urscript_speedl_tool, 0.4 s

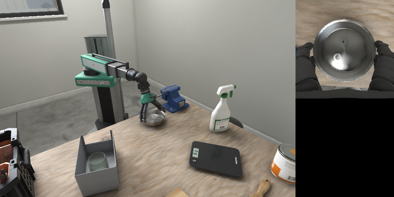R 6 603 932, 25 91 -32, -78 0 -63, 126, tips 19 -81 143, 18 78 145, -18 79 143, -18 -83 142. Camera 642, -2 46 89, 100 5 0

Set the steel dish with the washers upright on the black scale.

speedl(in_tool([0.000, 0.000, 0.000, 0.00, 0.00, 0.00]), a=5)
rq_move(11)
set_thumb([0.000, 0.062, 0.016])
set_index([0.000, -0.097, 0.013])
set_middle([0.000, -0.095, 0.014])
set_ring([0.000, 0.094, 0.017])
